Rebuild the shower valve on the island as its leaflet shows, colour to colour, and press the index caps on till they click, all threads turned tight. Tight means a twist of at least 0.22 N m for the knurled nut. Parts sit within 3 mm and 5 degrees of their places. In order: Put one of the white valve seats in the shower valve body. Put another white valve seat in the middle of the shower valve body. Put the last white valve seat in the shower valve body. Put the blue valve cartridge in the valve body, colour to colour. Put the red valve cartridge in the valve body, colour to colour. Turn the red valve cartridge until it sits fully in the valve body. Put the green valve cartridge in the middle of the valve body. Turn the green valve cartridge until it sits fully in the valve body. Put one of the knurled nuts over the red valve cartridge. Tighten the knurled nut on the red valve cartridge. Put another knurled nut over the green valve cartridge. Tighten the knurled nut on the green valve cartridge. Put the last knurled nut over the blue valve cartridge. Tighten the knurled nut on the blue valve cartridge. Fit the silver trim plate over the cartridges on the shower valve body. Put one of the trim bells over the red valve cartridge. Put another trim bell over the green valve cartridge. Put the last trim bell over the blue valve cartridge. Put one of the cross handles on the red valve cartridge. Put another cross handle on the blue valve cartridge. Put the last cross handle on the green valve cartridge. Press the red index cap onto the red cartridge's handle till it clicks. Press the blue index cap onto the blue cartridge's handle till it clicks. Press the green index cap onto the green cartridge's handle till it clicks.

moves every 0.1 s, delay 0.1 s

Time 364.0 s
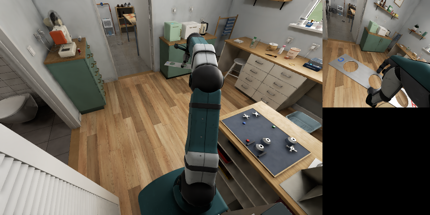C547 R539602446478597510538500592032t515514613i516578613m506545562e535554325 E479546

B496500499
B496500499
B492500500
B486500501
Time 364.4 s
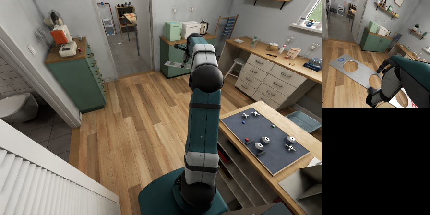C547 R539603446478597509538500592032t515514613i516578613m506545562e536554324 E479546

B480500503
B475500505
B470500506
B465500507
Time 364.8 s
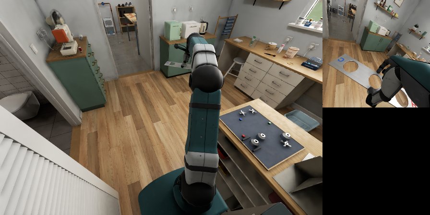C547 R539602446478597509538500592032t515514613i516578613m506545562e535554326 E479546

B460500507
B456499508
B452499508
B447499507
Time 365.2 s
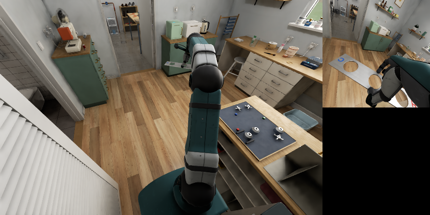C547 R539602446478597509538500592032t515514613i516578613m506545562e536554324 E479546

B443500507
B441499508
B438499510
B435499509
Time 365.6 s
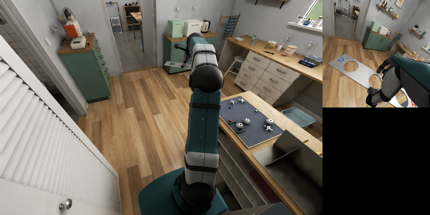C547 R539602446478597509538500592032t516514613i516578613m506545562e535554328 E479546

B433499508
B430499509
B429499509
B427499510
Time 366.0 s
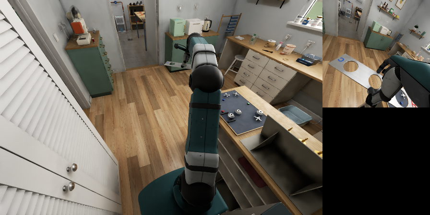C547 R539602446478597509538500592032t516514613i516578613m506545562e536554324 E479546

B427499510
B426499510
B426499510
B427499510
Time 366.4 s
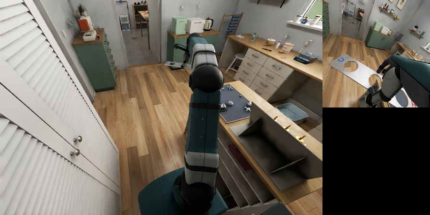C547 R539602446478597509538500592032t515514613i516578613m506545562e536554324 E479546

B428500510
B428500510
B430499511
B432499511
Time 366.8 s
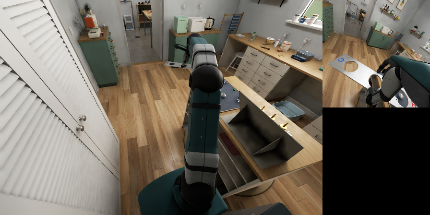C547 R539602446478597509538500592032t515514613i516578613m506545562e535554325 E479546

B434500509
B437500508
B440499510
B443499509
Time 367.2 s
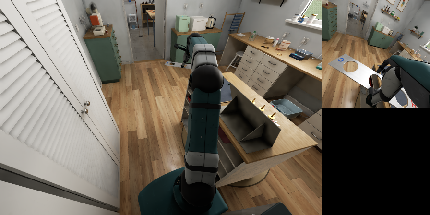C547 R539602446478597509538500592032t515514613i516578613m506545562e535554324 E479546

B446500507
B450500506
B454500507
B459500507
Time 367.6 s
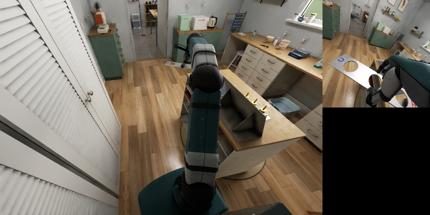C547 R539602446478597510538500592032t516514613i516578613m506545562e535554327 E479546

B464500506
B468500505
B473500504
B478500504
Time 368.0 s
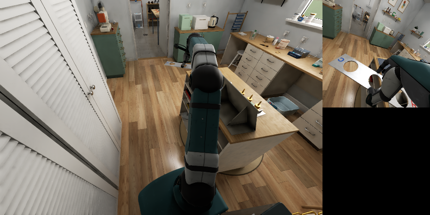C547 R539602446478597510538500592032t516514613i516578613m506545562e535554326 E479546

B483500503
B489500502
B494500501
hold
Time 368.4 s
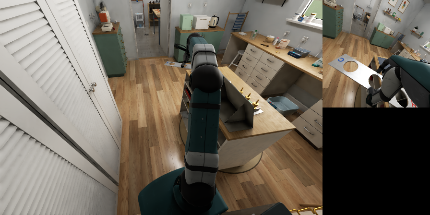C547 R539602446478597510538500592032t516514613i516578613m506545562e535554325 E479546

hold
hold
B501500498
B504500491
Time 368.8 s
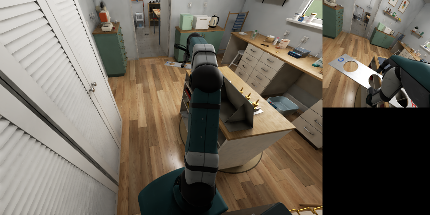C547 R539602446478597509538500592032t516514613i516578613m506545562e536554325 E479546

B509500480
R501500501 B515500469
B520499460
B524499451
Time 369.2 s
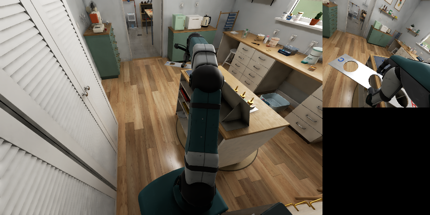C547 R539602446478597510538500592032t516514613i516578613m506545562e536554325 E479546

R501500500 B528499444
B531498437
B534498430
B536498427
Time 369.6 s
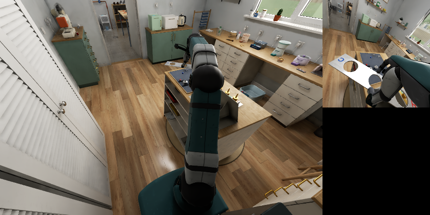C547 R539602446478597510538500592032t516514613i516578613m506545562e536554325 E479546

R501499500 B538497424
B539497420
B539497421
B539497423
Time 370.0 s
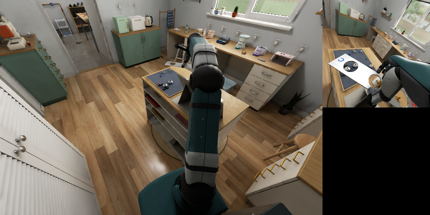C547 R539602446478597509538500592032t516514613i516578613m506545562e536554324 E479546

B538497424
B536497428
B534498433
B531498439
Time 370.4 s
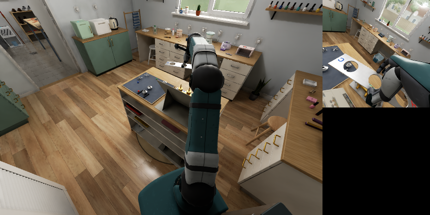C547 R539602446478597509538500592032t516514613i516578613m506545562e536554324 E479546

B527498445
R501499499 B523498453
B519499464
R499499499 B514499473
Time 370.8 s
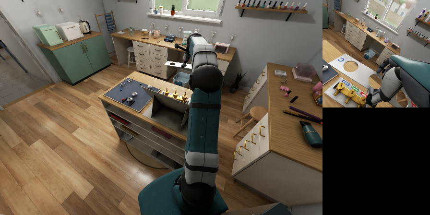C547 R539602446478597509538500592032t516514613i516578613m506545562e536554324 E479546

B509499481
R500499499 B504499491
R500499499
R499499499
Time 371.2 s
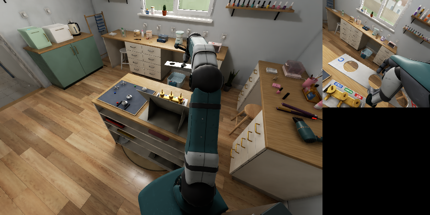C547 R539602446478597509538500592032t516514613i516578613m506545562e536554325 E479546

hold
hold
hold
hold
R496512501500499500500
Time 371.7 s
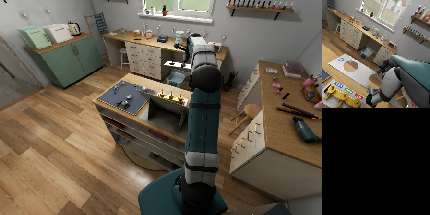C547 R539602446478597509538500592032t516514613i516578613m506545562e536554324 E479546

R492528503
R486544506501498500500
R482555507501498500500
R481562507501498501500
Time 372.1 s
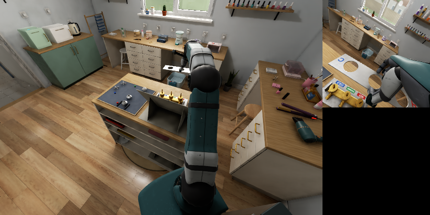C547 R534617448477597510536499593032t516514613i516578613m506545562e534557328 E479546

R481564507501498501500
R481563507501498501500
R481560507501498501500
R485548505
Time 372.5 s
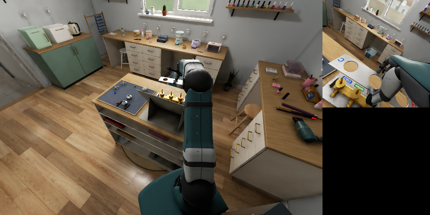C547 R526645451476597510533499594032t516514613i516578613m506545562e531566336 E479546

R489533503
R494516501
R498504501500500500500
R500500500500500500500
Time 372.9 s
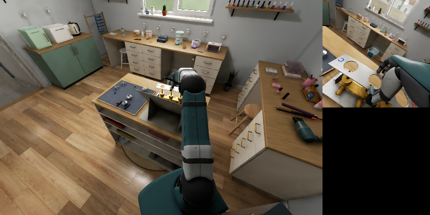C547 R522657452475596510532499595032t516514613i516578613m506545562e530570339 E479546

hold
hold
hold
hold
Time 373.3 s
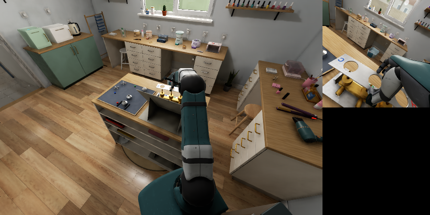C547 R522657452475596510532499595032t516514613i516578613m506545562e530570339 E479546

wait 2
R500509500499499499500
R500519501498499499500
R500527501498499499500
R500529500
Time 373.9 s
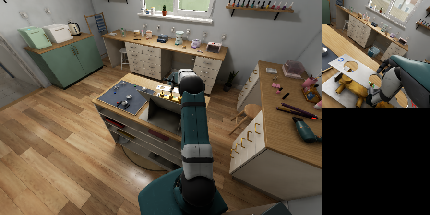C547 R522663452476597508531500595032t516514613i516578613m506545562e530574341 E479546

R500525500
R500520500
R500514499
R500509500
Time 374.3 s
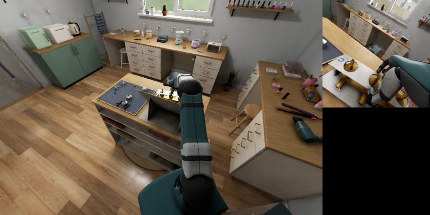C547 R522673452476597507530501595032t516514613i516578613m506545562e530579344 E479546

R500507500
R500506500
R501503500
hold
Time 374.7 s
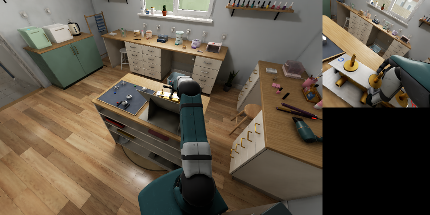C547 R522677452476597507530501595032t516514613i516578613m506545562e530581345 E479546

hold
hold
hold
hold
hold
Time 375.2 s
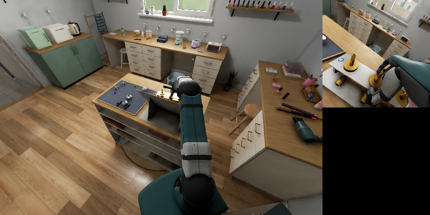C547 R522677452476597507530501595032t516514613i516578613m506545562e530581345 E479546

hold
hold
R500503500
R500506500
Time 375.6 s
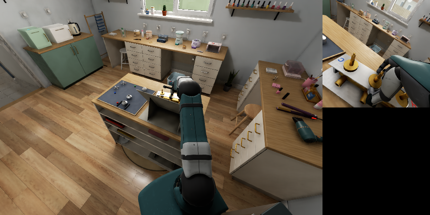C547 R522677452476597507530501595032t516514613i516578613m506545562e530581345 E479546

R500508499
R500509499
R500510499
hold
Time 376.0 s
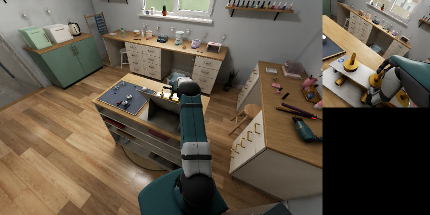C547 R522678453476597508530500595032t516514612i516578613m506545562e530582346 E479546

hold
R500504499t499516497
R500499499
R500496500
R500494499501501501500
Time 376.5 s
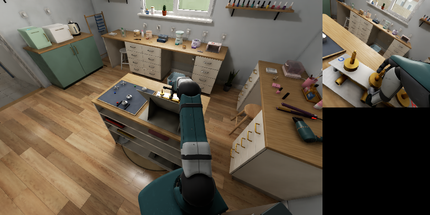C547 R522678452476597507530501595032t515514612i516578613m506545562e530581344 E479546

hold
hold
R500501499
R500503499
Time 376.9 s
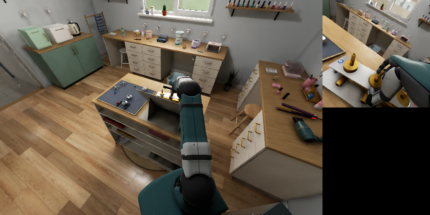C547 R522677452475597508531500595032t515514612i516578613m506545562e530581345 E479546

R500504500
R500504500
hold
hold
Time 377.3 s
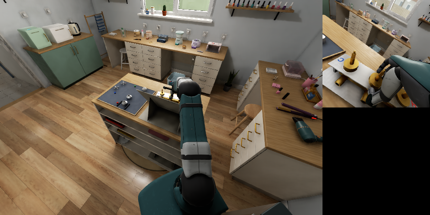C547 R522679452475597508531500595032t515514612i516578613m506545562e530582345 E479546

hold
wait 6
R500502499
R500504499
R500503500
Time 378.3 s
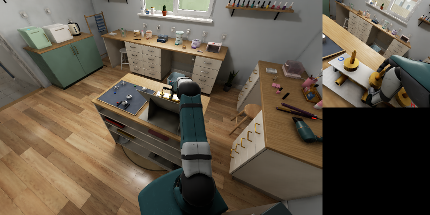C547 R522680452475597508531500595032t515514612i516578613m506545562e530582345 E479546

R500501500
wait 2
R500501500t500508498i501492498
Rt500499500i500499500
Rt500498503i500502504
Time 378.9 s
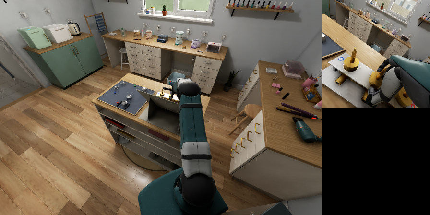C547 R522680452475597508531500595032t515514612i516578613m506545562e530583346 E479546

R499498500t500496507i500504508
R499487500499498498500t500497506
R499472500499496497500
R499453500500494495500t500498502i500501500m500499503
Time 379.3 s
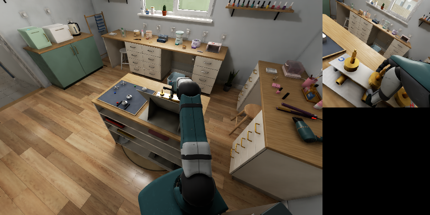C547 R522674452477597506529500596038t515510618i516582621m506545562e530579344 E479546

R499440500499492494500t500497501i500503499m500499506
R499433500499491493500i500504500m500500507
R498431501499490493500m500500506
R498431501498490493500m500500506
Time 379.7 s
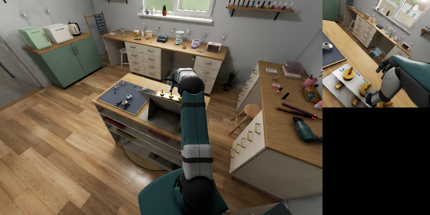C547 R522650452485599504517499598042t515508619i516585620m506544569e529568337 E479546

R498431501498490493500
R498433500499491493500i499501500
R498436500499491494500m500500501
R499448500499493495500
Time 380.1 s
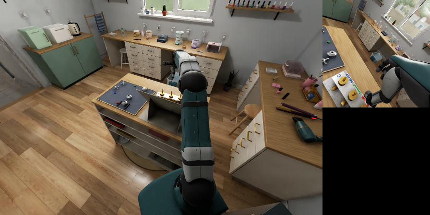C547 R521620452496600501503499600043t515507619i515586621m506544574e529564334 E479546

R499464500499495496500
R499482501500497498500
R499495500
R500500500
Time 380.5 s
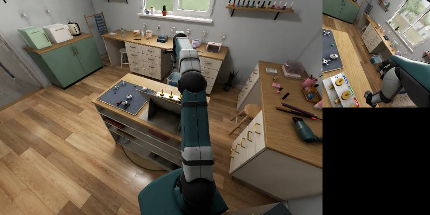C547 R521607452500600500496500600043t515507619i515587621m506543574e529566335 E479546

hold
B500500501
B498500506
B495500515
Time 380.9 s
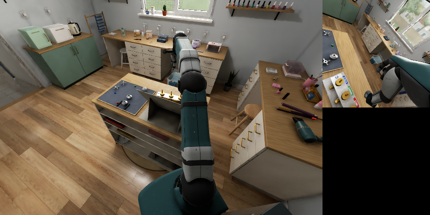C547 R521607452500600500496500600043t515507619i515587621m506543574e529566335 E479546

B491500524
R499499499 B486500532
B482499540
R499499499 B480499548
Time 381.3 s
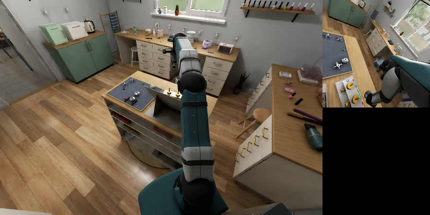C547 R521607452500600500496500600043t515507619i515587621m506543574e529566335 E479546

B477499553
B474499560
B473499564
R500499499 B472499568
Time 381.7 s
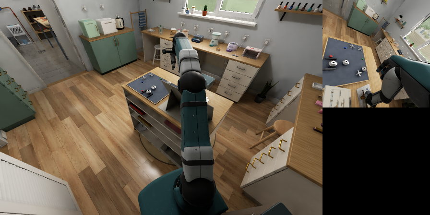C547 R521607452500600500496500600043t515507619i515587621m506543574e530566337 E479546

B471499571
B470499573
R500499499 B471499572
B472499571
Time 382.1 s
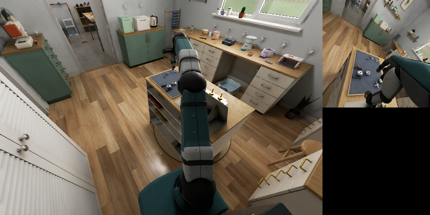C547 R521607452500600500496500600043t515507619i515587621m506543574e529566336 E479546

B474499567
B476499563
B478499556
B481500549
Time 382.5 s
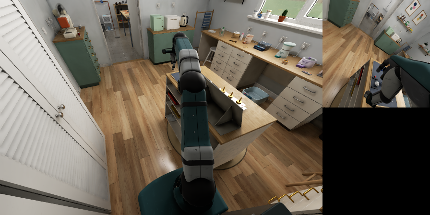C547 R521607452500600500496500600043t515507619i515587621m506543574e530566337 E479546

R501500500 B485500541
B488500533
R500501501 B492500524
B496500513
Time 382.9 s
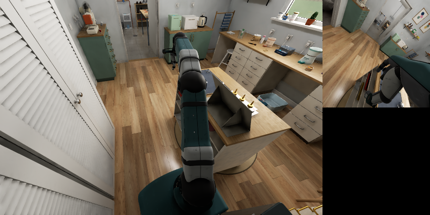C547 R521607452500600501496499600043t515507619i515587621m506543574e529565336 E479546

R501501501 B501500505
R501501501 B506500502
B511500502
B517500503
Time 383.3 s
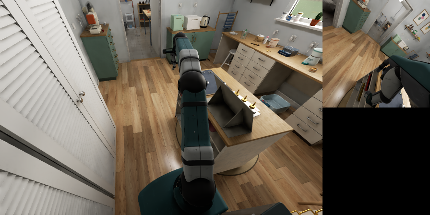C547 R521607452500600501496499600043t515507619i515587621m506543574e529565335 E479546

B522500503
B528500503
B533500503
B537501503
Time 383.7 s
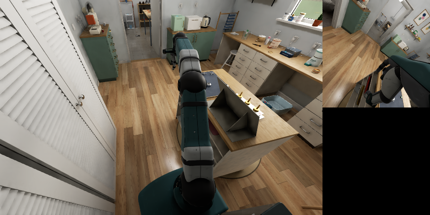C547 R521607452500600501496499600043t515507619i515587621m506543574e529565336 E479546

B541501502
B546501500
B552500498
B555500498
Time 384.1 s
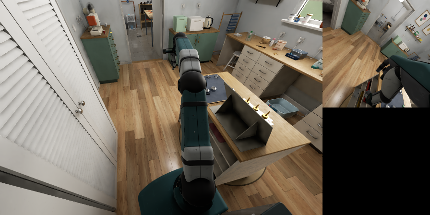C547 R521607452500600501496499600043t515507619i515587621m506543574e529565335 E479546

B558500500
B561501500
B565500499
B567500498
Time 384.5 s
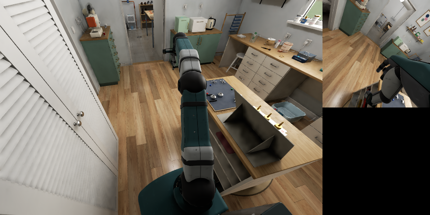C547 R521607452500600501496499600043t515507619i515587621m506543574e529565335 E479546

B569500499
B570500499
B572500498
B573500499
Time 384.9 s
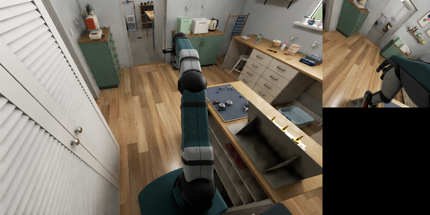C547 R521607452500600500496500600043t515507619i515587621m506543574e530565332 E479546

B574500499
B574500499
B573500499
B573500499
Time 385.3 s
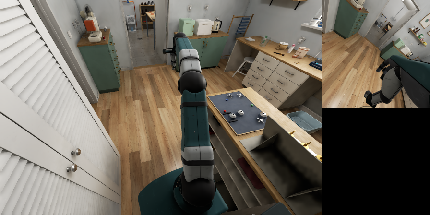C547 R521607452500600500496500600043t515507619i515587621m506543574e530566331 E479546

B571500498
B570500498
B568500499
B565500499
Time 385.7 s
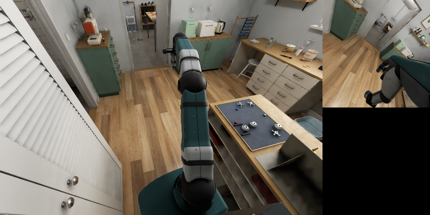C547 R521607452500600500496500600043t515507619i515587621m506543574e530566332 E479546

B562500499
B559500499
B556500499
B551500500
